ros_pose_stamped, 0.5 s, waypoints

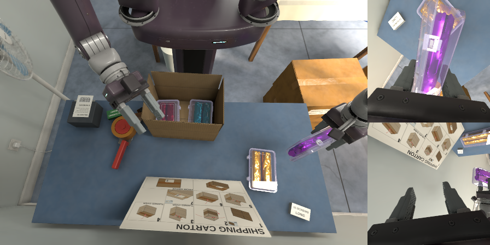R 434 -120 409, 69 58 -43, -72 58 -37, 57. L 432 408 279, 18 5 -98, -88 -43 -19, 51. Base. Camera 586 -22 825, -34 -3 -94, -3 100 -2
right_pose: {position: {x: 0.4345, y: -0.1201, z: 0.4089}, orientation: {x: -0.452, y: 0.716, z: 0.073, w: 0.527}}
right_gripper: {position: 0.0567}
left_pose: {position: {x: 0.4318, y: 0.4082, z: 0.2789}, orientation: {x: -0.844, y: 0.528, z: -0.065, w: 0.071}}
left_gripper: {position: 0.0508}
base: {forward: 0.0000, left: 0.0000, turn_left: 0.000}

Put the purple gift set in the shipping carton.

right_pose: {position: {x: 0.4588, y: -0.1015, z: 0.4676}, orientation: {x: -0.207, y: 0.778, z: 0.231, w: 0.547}}
right_gripper: {position: 0.0516}
left_pose: {position: {x: 0.4407, y: 0.2988, z: 0.3452}, orientation: {x: -0.742, y: 0.657, z: -0.116, w: 0.063}}
left_gripper: {position: 0.0454}
base: {forward: 0.0000, left: -0.0001, turn_left: 0.000}
